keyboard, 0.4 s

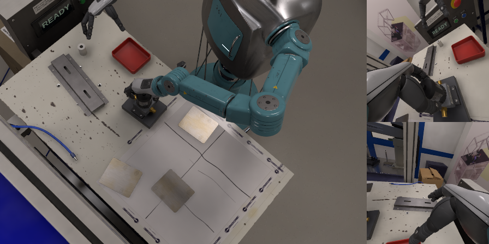R -178 1140 736, 14 88 -45, -96 0 -29, 96, tips 15 -12 123, 21 106 124, 4 106 125. L -40 1210 532, 0 100 -1, 98 -1 -22, 60, tips 15 -9 124, 21 -84 126, 4 -85 125. Base. Camera 1324, 7 94 34, 100 -8 0

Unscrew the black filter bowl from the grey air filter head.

L> d1 s1 e31
